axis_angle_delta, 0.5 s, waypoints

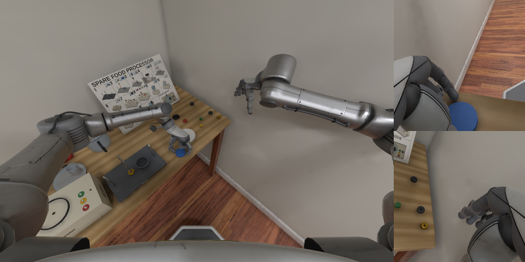R 641 -202 243, 0 0 -100, 98 20 0, 104, tips 9 -10 133, 25 112 135, 6 113 135, -11 113 131. L 520 84 10, -40 6 -92, 16 99 -1, 35, tips 14 -15 125, 16 -86 127, 7 -47 80, -11 -44 71. Base. Head 0 52. Camera 131 -1 685, 62 0 -79, 0 -100 0

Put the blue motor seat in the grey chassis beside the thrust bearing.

right position: 0.0 0.0 0.0; rotation: -0.79 -0.61 -0.07 0.1; thumb: 0.0 0.0 0.0; index: 0.0 0.0 0.0; middle: 0.0 0.0 0.0; ring: 0.0 0.0 0.0
left position: 0.0 -0.1 -0.1; rotation: -0.97 0.25 -0.08 0.4; gripper: 2.8; thumb: 0.0 -0.5 0.0; index: 0.0 0.7 -0.3; middle: 0.0 0.0 -0.1; ring: 0.0 0.0 -0.1
base: 0.0 0.0 0.0
